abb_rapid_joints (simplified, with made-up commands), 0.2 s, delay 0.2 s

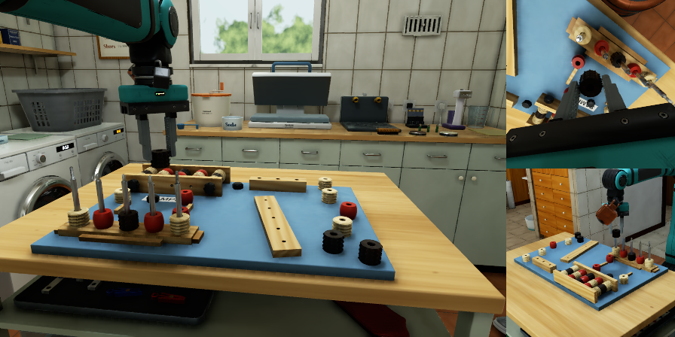R joints 1 -12 102 -1 90 -43, 536 -10 1051, 0 -1 -100, -67 74 -1, 36. Camera -37 -218 1180, 96 6 -26, 6 -100 0
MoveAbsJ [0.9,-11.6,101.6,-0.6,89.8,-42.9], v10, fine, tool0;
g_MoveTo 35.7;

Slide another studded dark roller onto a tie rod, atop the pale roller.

MoveAbsJ [-13.3,-12.4,100.7,-0.1,91.7,-28.7], v300, fine, tool0;
g_MoveTo 25.8;
